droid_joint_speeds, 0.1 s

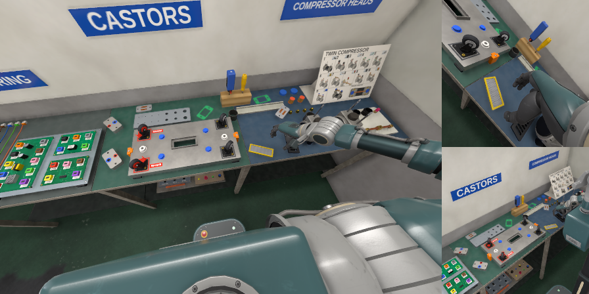R joints -17 89 -15 115 59 -25 23, 438 -342 143, -1 1 -100, 95 31 0, 62, tips 15 8 124, 23 85 125, 6 86 125, -10 40 66, -21 39 60. Torso joints 794. Base. Head -10 60. Camera 137 -18 718, 48 -8 -87, -17 -98 0

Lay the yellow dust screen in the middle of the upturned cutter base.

[0.26, -1.16, 0.19, 0.07, -1.10, -1.07, 0.54, 0.35, 0.000, 0.000, 0.000, 0.000, 0.000, 0.000, 0.000, 0.000, 0.000, 0.000, 0.000, 0.000, 0.000, 0.000, 0.000, 0.008, 0.000, 0.000, 0.00, 0.00, 0.00]
